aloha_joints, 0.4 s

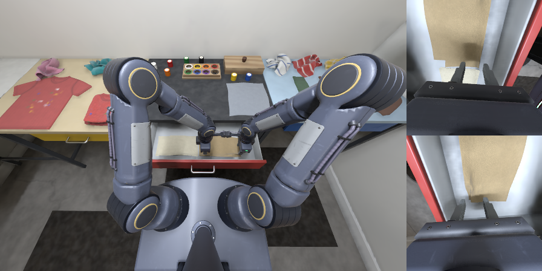R joints -4 33 -5 128 -45 25 -48, 346 -201 745, 0 0 -100, 100 -1 0, 41. L joints -30 50 5 114 -40 34 -20, 348 -10 745, 0 0 -100, -100 1 0, 41. Torso joints 427. Base. Head 0 60. Camera 39 -1 1427, 50 0 -87, 0 -100 0
[-0.523, 0.880, 0.090, 1.986, -0.690, 0.589, -0.353, 0.38, -0.064, 0.579, -0.085, 2.239, -0.787, 0.438, -0.837, 0.37, 0.427, 0.000, 0.000, 0.000, 0.001, 1.048]

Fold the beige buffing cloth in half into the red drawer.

[-0.505, 0.791, 0.145, 1.975, -0.633, 0.695, -0.403, 0.40, -0.033, 0.463, -0.001, 2.227, -0.688, 0.570, -0.926, 0.40, 0.427, 0.000, 0.000, 0.000, 0.001, 1.048]
